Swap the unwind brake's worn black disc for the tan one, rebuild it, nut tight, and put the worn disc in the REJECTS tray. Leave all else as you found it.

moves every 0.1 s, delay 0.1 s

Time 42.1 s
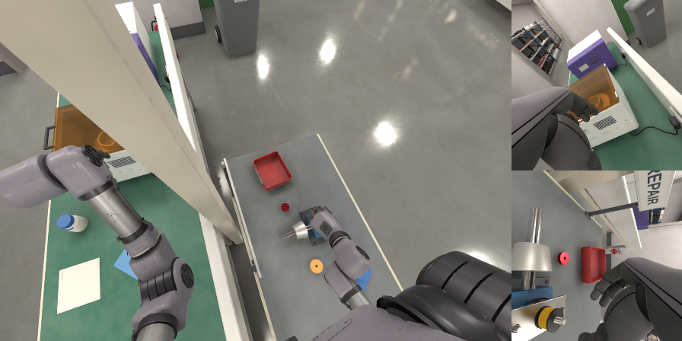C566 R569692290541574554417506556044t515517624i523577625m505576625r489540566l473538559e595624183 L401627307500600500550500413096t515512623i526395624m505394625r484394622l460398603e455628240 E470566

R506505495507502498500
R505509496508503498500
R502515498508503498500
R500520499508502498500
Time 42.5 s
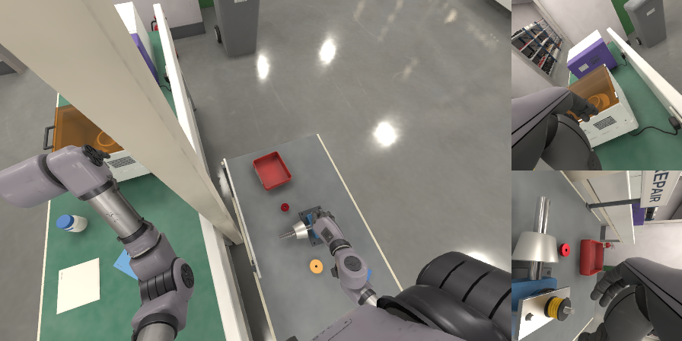C566 R572695288546566559420503560044t515517624i523577625m505576625r489540566l473538559e606621187 L401627307500600500550500413096t515512623i526395624m505394625r484394622l460398603e455628240 E470566

R499522500505501499500
R500522500
R500521501
R500519501
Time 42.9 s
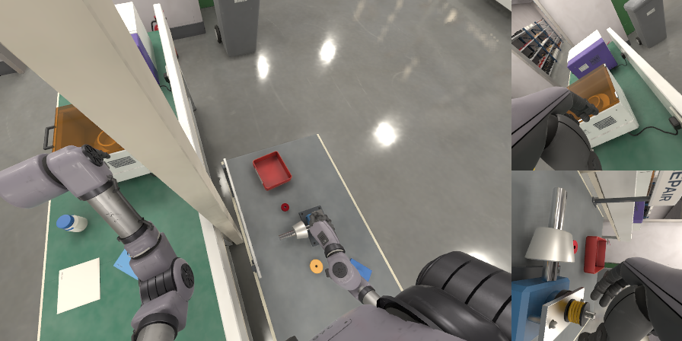C566 R571704288548562562421500561044t515517624i523577625m505576625r489540566l473538559e607625192 L401627307500600500550500413096t515512623i526395624m505394625r484394622l460398603e455628240 E470566

R500513500
hold
hold
Rt500501500i500499500
Rt500505500i500495500m500496500
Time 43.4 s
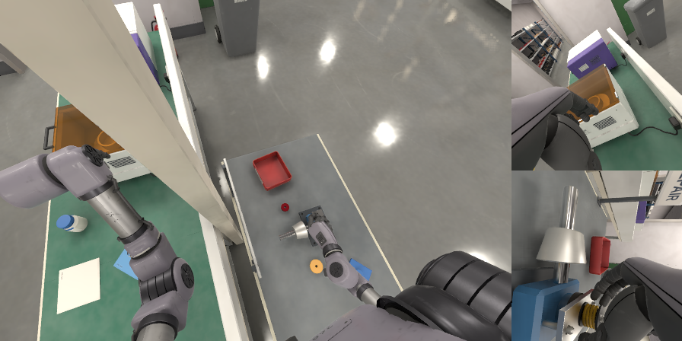C566 R571708288548562562421500561044t515517624i523577625m505576625r489540566l473538559e607627195 L401627307500600500550500413096t515512623i526395624m505394625r484394622l460398603e455628240 E470566

Rt500508500i499492500m500493500
Rt500511500i499489500m500490500
Rt500504500i499495500m500496500
Rt500504500i500496500m500496500
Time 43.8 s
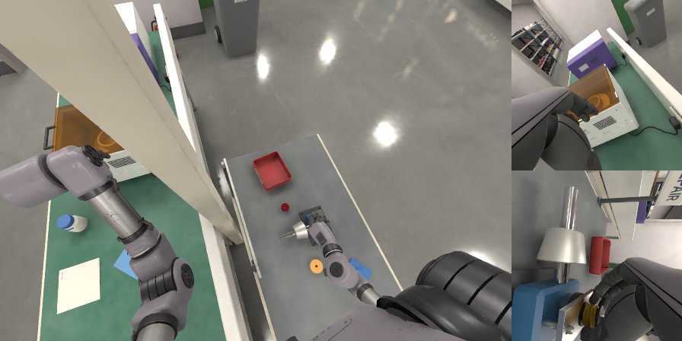C566 R571708288548562562421500561027t515526625i522568626m505568625r489540566l473538559e607627195 L401627307500600500550500413096t515512623i526395624m505394625r484394622l460398603e455628240 E470566

Rt501511497i499493498m500496499
Rt502526491i499486496m500489496r500500497l500500498
Rt504537484i498480493m500484493
R500492500t504532487i499482494m500485494r500500497l500500497
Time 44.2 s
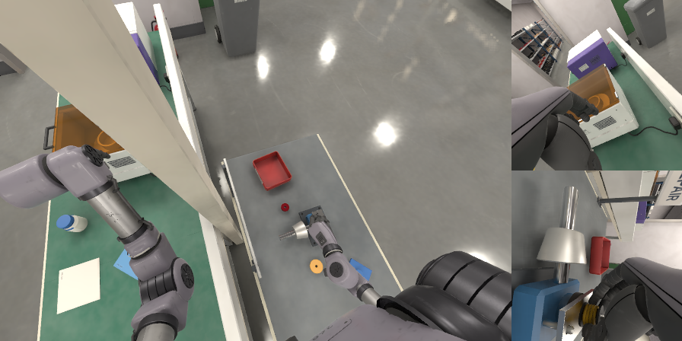C566 R571708288548562562421500561023t515529624i522567626m505566625r489540564l473538558e607627195 L401627307500600500550500413096t515512623i526395624m505394625r484394622l460398603e455628240 E470566

R500482500t504530488i498481494r500500497
R500475501t503526490i499483494m500486494l500500498
R500472501t503522493i499485496m500489496r500500497l500500498
R507474503501503500500t502518495i499488497m500491497r500501497l500500498
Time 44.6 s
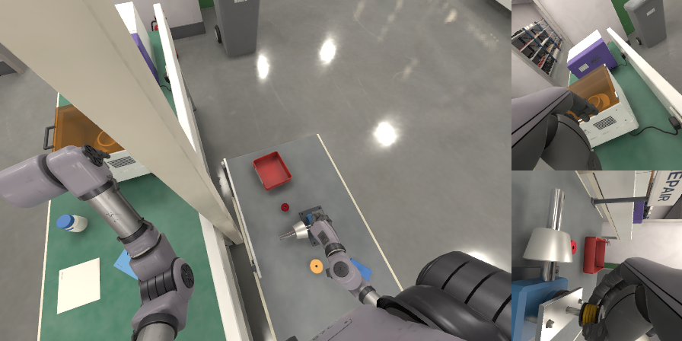C566 R571701288547563562421500561022t515529624i522566625m505566625r489540561l473538556e608624192 L401627307500600500550500413096t515512623i526395624m505394625r484394622l460398603e455628240 E470566

R516476506501506499500t502514496i499490498m500493498l500501498
R528487511501507499500t501512497i499492498m500495498r500501497l500501498
R539499515501508499500t501509498i499493498m500496499r500501498l500501498
R547507517501509499500t501508498i500494498m500497499l500501498
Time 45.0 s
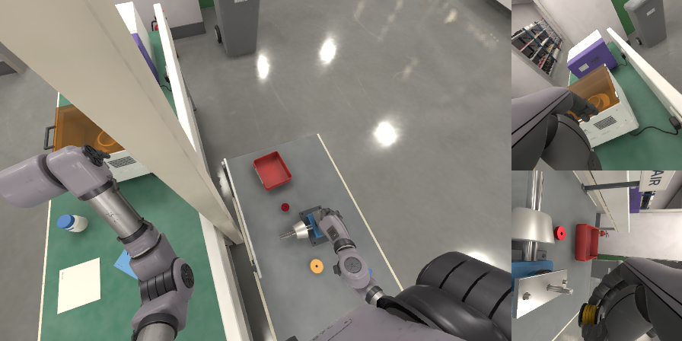C566 R580693291552562558426500567023t515528624i522566626m505566625r488541557l473539553e612620191 L401627307500600500550500413096t515512623i526395624m505394625r484394622l460398603e455628240 E470566

R547510517501509499500t501508498r500501499
R544516516501509498500r500501499l500501499
R540523515501509498500t502511497i499493498m500496498
R529535511501510499500t502516496i499491498m500494498
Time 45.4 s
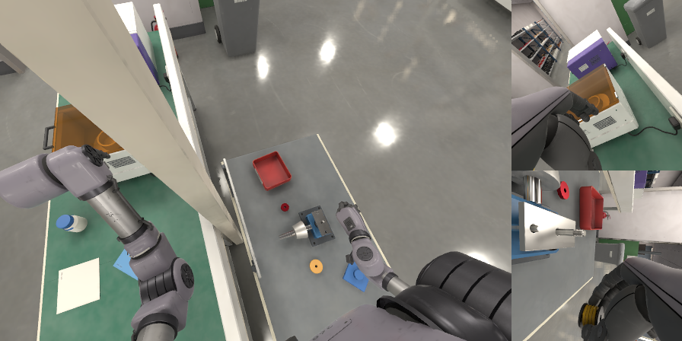C566 R600699298560561552435500576024t515527624i522566625m505566625r488542556l472540551e624618203 L401627307500600500550500413096t515512623i526395624m505394625r484394622l460398603e455628240 E470566

R518544508501510499500t502518495i499490497m500493497
R506548503501509499500t502519494i499489497m500492497
R501548501500508499500t502518495m500493497
R499540501500506500500t501517495i499490497
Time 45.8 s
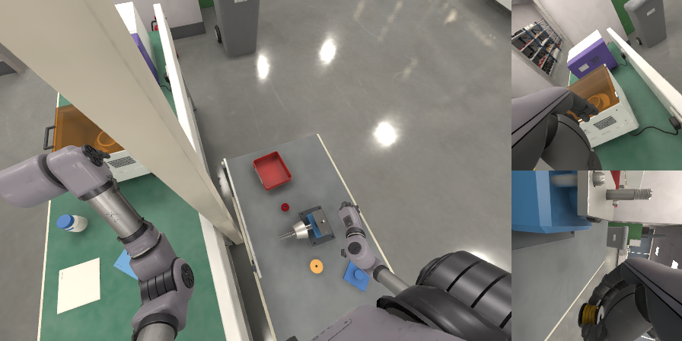C566 R607717300568559544445500584023t515528624i522566626m505565625r488543556l472540551e618628210 L401627307500600500550500413096t515512623i526395624m505394625r484394622l460398603e455628240 E470566

R499528501
R500519500500502500500
R501514499499501500500
R499509499t502516496
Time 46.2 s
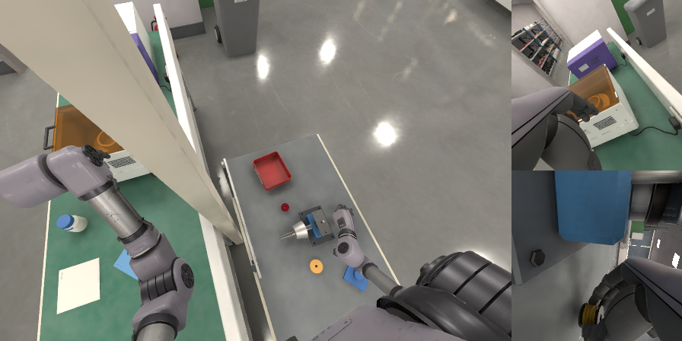C566 R607728300570558541450500586023t515528624i522566625m505565625r488543556l472540551e609636215 L401627307500600500550500413096t515512623i526395624m505394625r484394622l460398603e455628240 E470566

R500503500
Rm500493498
Ri499491498m500494498
Rt502514496i499493498m500495498
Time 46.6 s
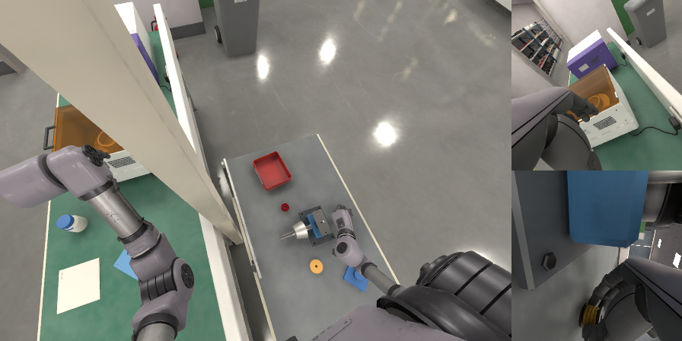C566 R607729300570559541450500586023t514527624i522565625m505565625r488543556l472540551e608637216 L401627307500600500550500413096t515512623i526395624m505394625r484394622l460398603e455628240 E470566

R500500499t501506499i500497499m500498499
Rt500499500i500500499m500500499
Ri500501500m500501500
R500499500t500499500
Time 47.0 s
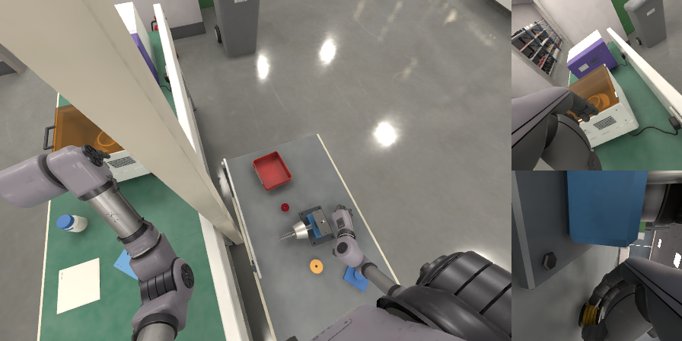C566 R607729300570559541450500586026t514526625i522567625m505566625r488543556l472540551e608637216 L401627307500600500550500413096t515512623i526395624m505394625r484394622l460398603e455628240 E470566

Ri500501500m500501500
Rt500498500i500502500m500502500
R500499500t500494500i501506500m500506500r500499502l500499502
R500497500t500491499i501509500m500509500r500499505l500499504
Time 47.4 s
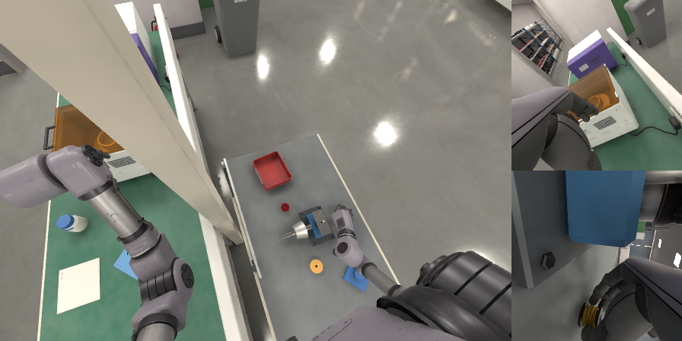C566 R607729300570559541450500586029t514524625i522569625m505568625r488543556l472540551e608637215 L401627307500600500550500413096t515512623i526395624m505394625r484394622l460398603e455628240 E470566

R500488500500499500500t501490500i501510500m500511500r500498507l501498505
R499477499499498500500t501490500i501511500m500512500r500498506l500498505
R496471498496494502500m500508500r500499505l500499504
R491470497492489503500l500500503
